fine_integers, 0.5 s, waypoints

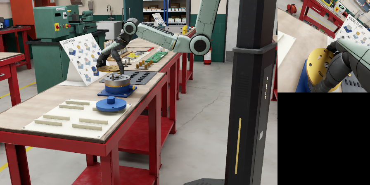R 548 216 127, 0 2 -100, 100 7 0, 115, tips 19 -16 145, 27 135 142, 6 133 146, -16 130 143. Base. Camera -507 1352 490, 58 -76 -30, -80 -60 -2
54836,21552,12721,-21273,-22927,-261,11520,1885,-1612,14480,2744,13493,14224,554,13321,14586,-1627,12973,14343,0,0,0

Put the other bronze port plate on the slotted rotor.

54725,17257,12344,-23812,-20383,-187,11520,1605,1010,14893,2719,12061,14659,553,12203,14750,-1526,12073,14643,-4,0,0
